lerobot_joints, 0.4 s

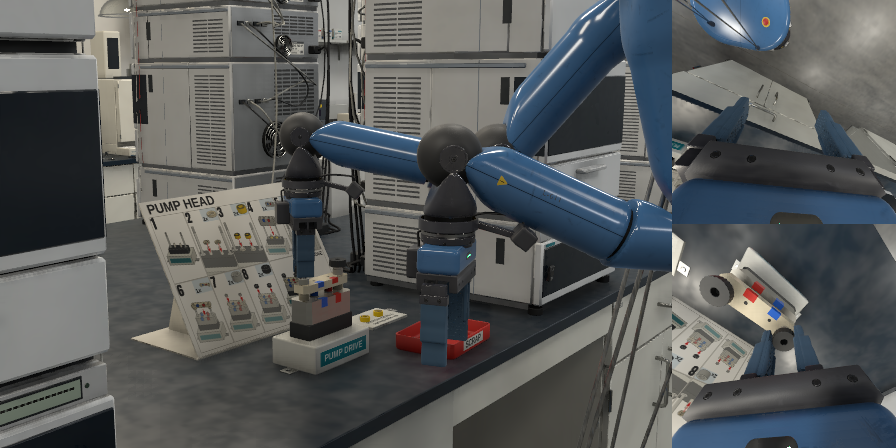R joints -18 32 70 0 -102 -15, 597 -51 173, 0 0 -100, -54 84 0, 29. L joints 21 -23 138 0 -115 -21, 264 288 182, 0 0 -100, 0 100 0, 94. Torso joints 791. Base. Camera 17 1274 506, 36 -92 -18, -93 -37 0
{"right_j1.pos": -17.7, "right_j2.pos": 32.0, "right_j3.pos": 70.0, "right_j4.pos": -0.1, "right_j5.pos": -101.9, "right_j6.pos": -15.3, "right_grip.pos": 31, "left_j1.pos": 21.4, "left_j2.pos": -22.9, "left_j3.pos": 137.6, "left_j4.pos": 0.1, "left_j5.pos": -114.5, "left_j6.pos": -21.3, "left_grip.pos": 100, "t1.pos": 790.6, "forward.pos": 0.0, "left.pos": 0.0, "turn_left.pos": 0.0}

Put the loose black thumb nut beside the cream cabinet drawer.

{"right_j1.pos": -17.5, "right_j2.pos": 32.0, "right_j3.pos": 70.0, "right_j4.pos": 0.1, "right_j5.pos": -101.9, "right_j6.pos": -70.4, "right_grip.pos": 0, "left_j1.pos": 21.2, "left_j2.pos": -22.9, "left_j3.pos": 137.6, "left_j4.pos": 0.1, "left_j5.pos": -114.5, "left_j6.pos": -21.2, "left_grip.pos": 100, "t1.pos": 790.7, "forward.pos": 0.0, "left.pos": -0.1, "turn_left.pos": 0.0}
